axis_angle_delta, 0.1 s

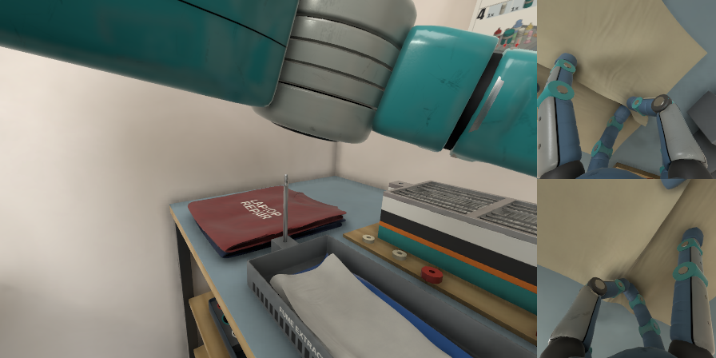R 310 -293 13, 0 0 -100, 80 -60 0, 0, tips 0 -4 121, 82 0 119, 0 3 122, -85 0 117. L 375 -126 12, -1 -1 -100, -80 60 0, 0, tips 0 10 121, 76 0 122, 0 -3 120, -79 0 120. Base. Head 39 15. Camera 149 59 271, 75 61 -26, 63 -78 0

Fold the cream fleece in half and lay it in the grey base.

right position: 0.1 -0.1 1.1; rotation: -0.10 -1.00 0.00 0.7; gripper: 2.5; thumb: 0.0 -2.1 0.2; index: 1.1 0.0 -0.8; middle: 0.0 2.2 0.1; ring: -1.1 0.0 -0.8
left position: 0.0 0.0 -0.1; thumb: 0.0 -1.9 -1.3; index: -0.1 0.0 0.0; middle: 0.0 2.6 -2.2; ring: 0.3 0.0 0.2
base: 0.0 0.0 0.0
